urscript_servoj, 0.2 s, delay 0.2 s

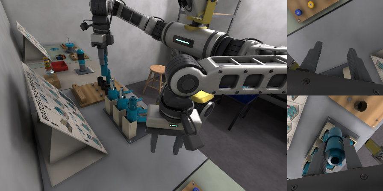R joints 117 43 -104 104 -70 90 -76, 424 -172 253, 0 0 -100, -70 -71 0, 29. L joints 111 54 -112 95 -78 84 -92, 469 290 183, 0 0 -100, 76 -65 0, 48. Torso joints 417. Base. Camera 672 426 497, -54 -63 -56, -80 60 8
servoj([2.0418, 0.7418, -1.8213, 1.8197, -1.2237, 1.5634, -1.3317]) # right
rq_move(187) # right
servoj([1.9350, 0.9389, -1.9569, 1.6542, -1.3634, 1.4691, -1.6116]) # left
rq_move(144) # left
set_torso([0.417])
set_base([0.000, 0.000, 0.0000])

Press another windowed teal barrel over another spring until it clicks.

servoj([2.0921, 0.4751, -1.7132, 1.7176, -1.1017, 1.6040, -1.1445]) # right
rq_move(212) # right
set_base([0.000, 0.000, 0.0001])
